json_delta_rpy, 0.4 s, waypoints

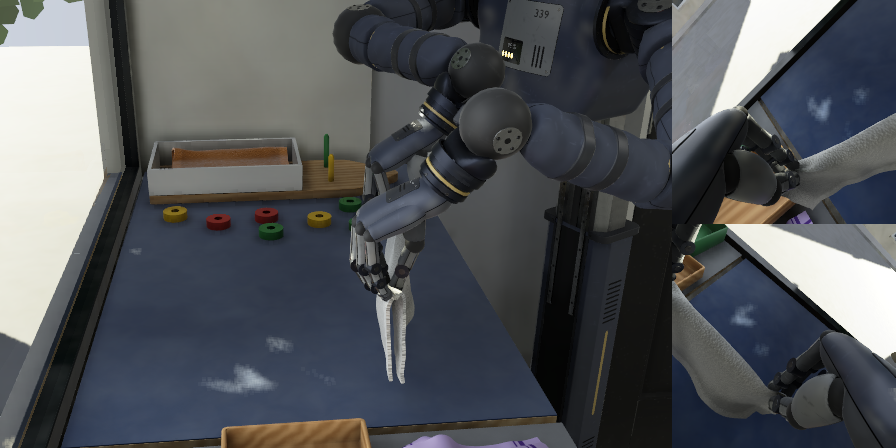R 515 164 1121, 0 1 -100, 91 -42 0, 1, tips 15 36 125, 23 51 126, 5 53 126, -12 47 122, -28 49 109. L 634 305 1121, -1 -1 -100, -79 61 0, 0, tips 15 -36 125, 22 -49 125, 3 -52 126, -12 -47 122, -28 -49 110. Base. Camera 1128 948 1544, -50 -77 -40, -84 55 1

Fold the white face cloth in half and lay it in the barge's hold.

{"right": {"position": {"x": 19.5, "y": 12.5, "z": 13.0}, "rotation": {"roll": 0.3, "pitch": -0.2, "yaw": -2.7}, "grip": 0.00, "thumb": {"thumb_x": 3.9, "thumb_y": 32.9, "thumb_z": -15.0}, "index": {"index_x": -4.2, "index_y": -18.4, "index_z": -7.9}, "middle": {"middle_x": -0.1, "middle_y": -8.2, "middle_z": -4.2}, "ring": {"ring_x": 0.0, "ring_y": 0.6, "ring_z": -0.1}}, "left": {"position": {"x": 36.6, "y": -3.1, "z": 12.7}, "rotation": {"roll": 0.4, "pitch": -0.3, "yaw": 0.5}, "thumb": {"thumb_x": 3.4, "thumb_y": -31.9, "thumb_z": -14.8}, "index": {"index_x": -2.6, "index_y": 17.4, "index_z": -8.2}, "middle": {"middle_x": 1.0, "middle_y": 8.3, "middle_z": -4.1}, "ring": {"ring_x": 0.0, "ring_y": -0.7, "ring_z": 0.0}, "little": {"little_x": 0.1, "little_y": 0.0, "little_z": 0.0}}}
